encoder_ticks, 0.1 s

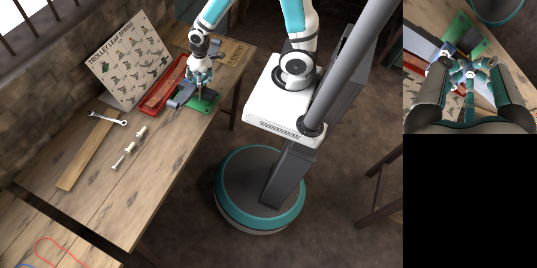R joints -6 16 135 0 29 -72, 424 37 1019, 0 0 -100, 21 98 0, 29, tips 0 -23 147, 21 -7 146, 13 18 146, -13 19 147, -22 -7 147. Torso joints 811. Base. Camera 34 795 1923, 24 -47 -85, -89 -45 0
1983,2233,3584,2049,2374,1228,29,0,-23,147,21,-7,146,13,18,146,-13,19,147,-22,-7,147,811,0,0,2048

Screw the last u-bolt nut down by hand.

1983,2232,3584,2048,2375,933,29,0,-23,147,22,-7,146,12,18,146,-13,18,146,-23,-7,147,811,0,0,2048
